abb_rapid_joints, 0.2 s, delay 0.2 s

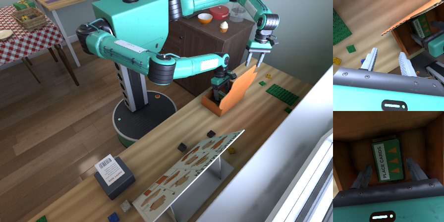R joints 90 -13 -108 77 -106 73 -86, 547 216 47, 32 1 -95, 2 -100 0, 80. L joints 108 68 -108 103 102 -76 -6, 579 383 190, 12 -20 -97, -64 -77 8, 50. Torso joints 531. Base. Camera 921 -489 804, -50 40 -77, 64 77 -2
T_ROB_R: MoveAbsJ [90.1,-12.9,-107.6,77.4,-105.5,73.0,-85.8], vmax, fine, tool0;
T_ROB_R: g_MoveTo 80.3;
T_ROB_L: MoveAbsJ [108.2,67.7,-107.6,103.0,102.1,-75.5,-6.0], vmax, fine, tool0;
T_ROB_L: g_MoveTo 50.4;
Set_torso [530.9];
Set_base [0.0,0.0,0.0];

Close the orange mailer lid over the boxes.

T_ROB_R: MoveAbsJ [93.4,-12.2,-105.0,80.2,-103.2,75.7,-85.3], vmax, fine, tool0;
